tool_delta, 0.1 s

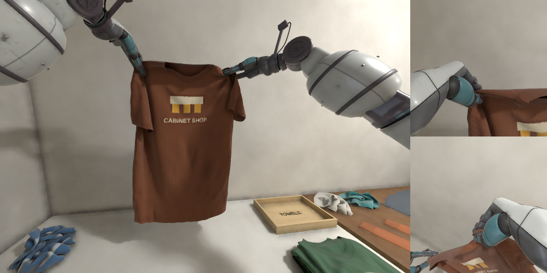R 89 -182 619, -98 21 4, 3 -4 100, 0, tips 20 46 153, 31 61 154, 5 59 153. L -245 -181 572, 27 74 62, 35 52 -78, 0, tips 21 -51 154, 31 -66 156, 6 -64 154. Base. Head -8 8. Camera 564, 0 14 99, 100 0 0

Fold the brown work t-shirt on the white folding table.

R499501500500500500500t506536484i496476489m502491494 L500499501t505462482i497527488m501510495 B500500500 E500500
